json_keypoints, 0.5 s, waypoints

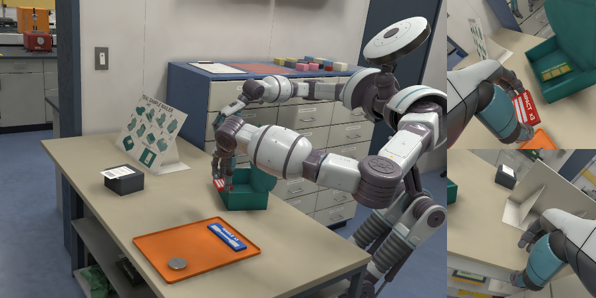R 646 -409 139, 6 2 -100, 96 26 6, 50, tips 21 23 153, 30 93 155, 6 94 154. L 752 180 149, -5 -1 -100, -16 99 0, 68, tips 21 -16 153, 34 -105 155, 9 -106 154. Base. Camera 1008 1533 759, -17 -93 -33, -98 15 9
{"right": {"points": [639.1, -411.2, 259.3, 612.1, -418.5, 137.4, 680.0, -400.1, 141.6], "thumb": [21.1, 22.7, 152.9], "index": [29.6, 93.4, 154.6], "middle": [5.9, 93.8, 154.0]}, "left": {"points": [757.3, 181.6, 268.6, 744.8, 223.9, 148.6, 759.0, 136.6, 148.9], "thumb": [21.2, -16.5, 153.2], "index": [33.8, -104.9, 154.5], "middle": [9.1, -105.8, 154.3]}, "base": [0.0, 0.0, 0.000]}

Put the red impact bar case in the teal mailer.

{"right": {"points": [638.9, -411.5, 259.2, 612.1, -418.6, 137.3, 679.8, -400.3, 141.6], "thumb": [21.5, 23.1, 152.6], "index": [29.5, 92.8, 154.6]}, "left": {"points": [720.1, 13.6, 264.4, 716.2, 49.5, 144.1, 706.4, -23.7, 145.3], "thumb": [24.2, -56.2, 144.4], "index": [32.6, -85.2, 152.8], "middle": [8.3, -85.2, 150.8]}}
